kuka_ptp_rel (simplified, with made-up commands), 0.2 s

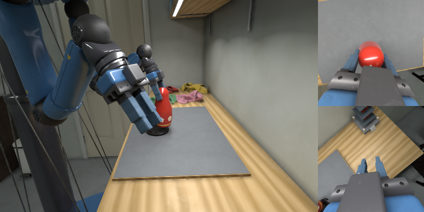R joints 30 5 133 0 -102 0, 460 -436 296, 51 -29 -81, -50 -87 0, 28. L joints -15 2 122 1 -104 -3, 475 104 204, 33 -11 -94, -33 -94 0, 67. Torso joints 763. Base. Camera 498 -786 449, -4 95 -32, 100 3 -6

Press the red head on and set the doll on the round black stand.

R: PTP_REL {A1 0.00, A2 0.03, A3 -0.06, A4 0.00, A5 0.02, A6 0.00}
L: PTP_REL {A1 -1.03, A2 -3.27, A3 3.30, A4 -0.20, A5 0.03, A6 0.44}
L: GRIP(56.7)
